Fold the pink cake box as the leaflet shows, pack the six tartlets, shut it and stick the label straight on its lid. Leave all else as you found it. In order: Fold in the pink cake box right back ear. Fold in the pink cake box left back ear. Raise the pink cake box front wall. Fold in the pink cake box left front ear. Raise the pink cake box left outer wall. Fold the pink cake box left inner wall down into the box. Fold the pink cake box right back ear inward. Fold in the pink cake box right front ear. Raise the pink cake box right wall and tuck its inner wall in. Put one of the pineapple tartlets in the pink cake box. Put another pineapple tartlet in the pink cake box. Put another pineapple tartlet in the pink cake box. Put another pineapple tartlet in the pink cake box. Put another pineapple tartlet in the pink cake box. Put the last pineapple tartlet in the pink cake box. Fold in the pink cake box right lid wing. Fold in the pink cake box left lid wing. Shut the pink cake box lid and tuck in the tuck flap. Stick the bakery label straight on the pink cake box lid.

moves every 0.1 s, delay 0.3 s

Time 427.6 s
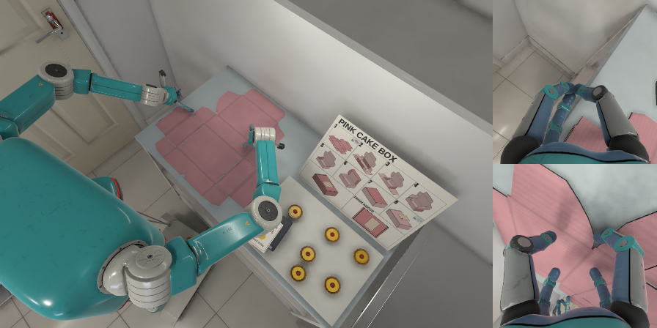C565 R507749395490587548410513458070t500459623i541500623m500542623r458500623e508690299 L421754450524576560565441548001t500507623i509500624m500492623r401500606e344678406

R471499519 L468499510500503500500
R472499519 L468498509500503500500r502500501
R472499518 L469499509500503500500r502500501
R472499518 L469499509500503500500r502500502
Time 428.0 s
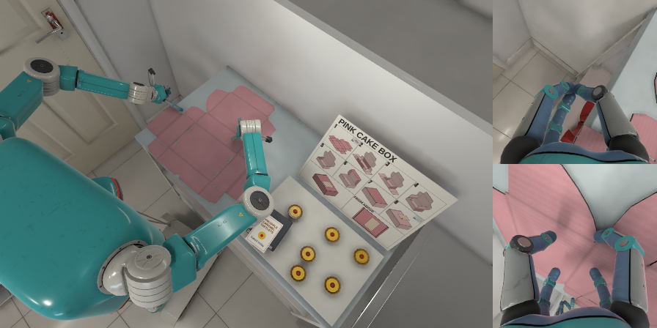C565 R495749403491588547410513458070t500459623i542500623m500542623r458500623e502691307 L408754453527576559567441545001t500507623i509500624m500492623r402500606e331675408

R472499518 L469499508500503500500
R471499518 L469500509500503500500r499500499
R471499518 L469501509500503500500r499500499e479493497
R472499517 L469501508500502500500r498500498e481493497
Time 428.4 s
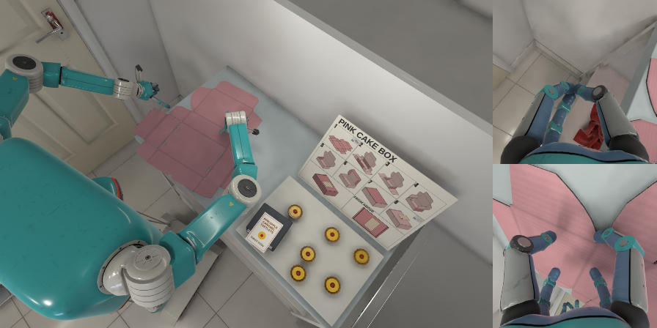C565 R483749411491588547410513458070t500459623i542500623m500542623r458500623e492690315 L394754457530576558569441542001t500507623i509500624m500492623r404500608e319672407

R474499516i501500500 L472500507500502499500e481495496
R483499510 L482500504e489497498
L494499502500501500500e496498499
hold
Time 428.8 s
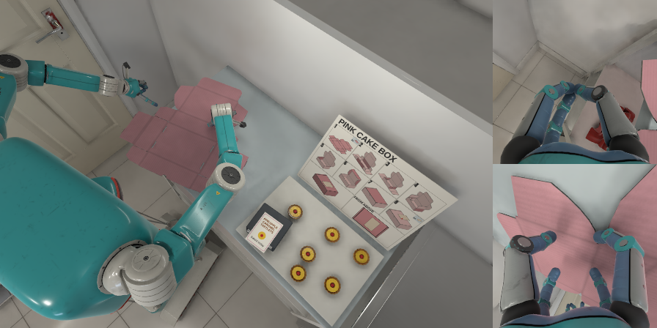C565 R471749419491588547410513458070t500459623i541500623m500542623r458500623e480688323 L380755461532576557571441539001t500507623i509500624m500492623r403500607e310670406

hold
L513497501
L526497502
L531497498
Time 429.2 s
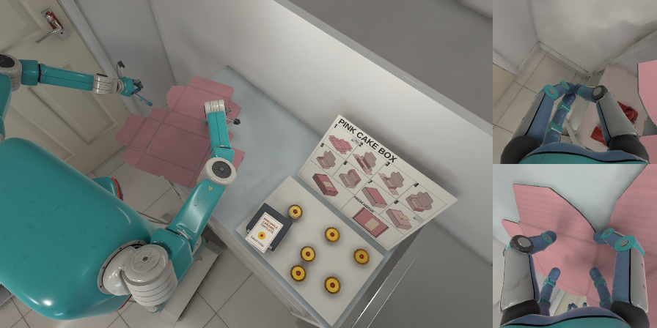C565 R468749421491587548410513459070t500459623i541500623m500542623r458500623e478688324 L378755462533576556571441538001t500507623i509500624m500492623r402500606e310669406

Ri502500501 L529497493
L527497491e521503503
Ri503500501 L525498493
L522498502
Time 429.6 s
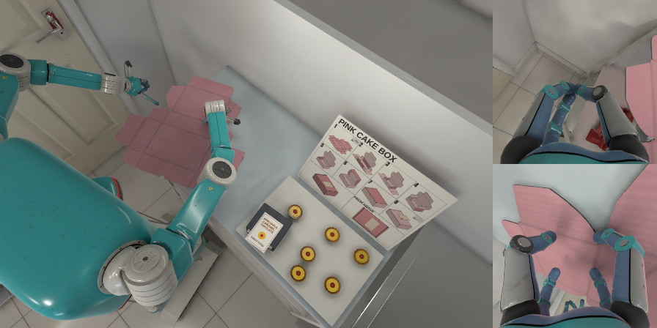C565 R468749421491587548410513459070t500459623i541500623m500542623r458500623e479688324 L388755462533576556571441538001t500507623i509500624m500492623r402500606e318672407

L519498511
L516497516
Ri503500500 L512497515501500500500
Ri504500500 L506498509
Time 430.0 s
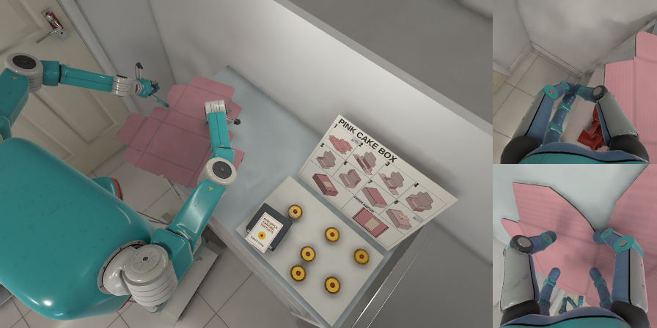C565 R468749421491587548410513459070t500459623i541500623m500542623r458500623e479688324 L399755462533576556571441538001t500507623i509500624m500492623r402500606e328673408

hold
hold
hold
hold
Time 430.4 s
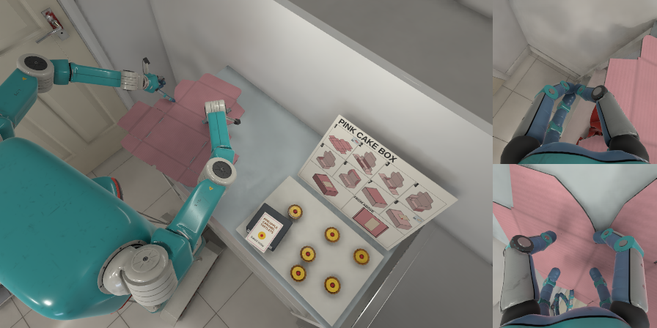C565 R468749421491587548410513459070t500459623i541500623m500542623r458500623e479688324 L403755467533576556571441538001t500507623i509500624m500492623r402500606e332674408

Lr501500501
L499499499
hold
hold
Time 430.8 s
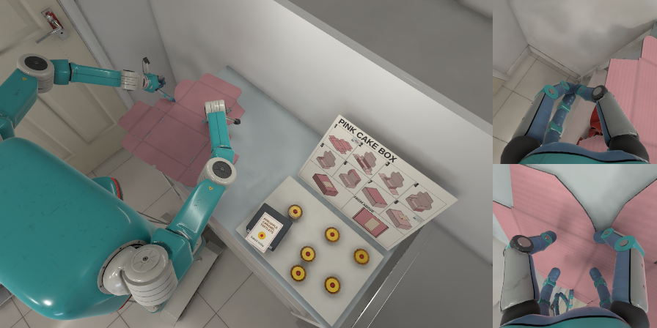C565 R468749421491587548410513459070t500459623i541500623m500542623r458500623e479688324 L403755467533576557571441538001t500507623i509500624m500492623r402500606e332674408

hold
R499495499 L493502510495498497500r499500499
R499490499 L486506519491497493500
R500486500i501500500 L486506521491497492500
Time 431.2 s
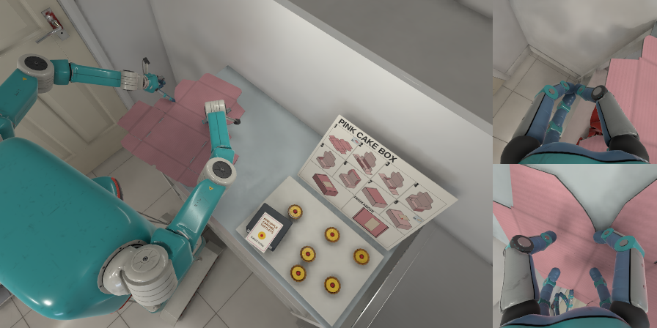C565 R468749421491587548410513459070t500459623i541500623m500542623r458500623e479688324 L403755467533576557571441538001t500507623i509500624m500492623r403500607e332674408

R500483500i498500500 L487506518492497493500
R489486495503501498500 L492507513494497494500
R474492487507502495500 L495513506495497495500
R463496480509501493500 L497516502496498496500
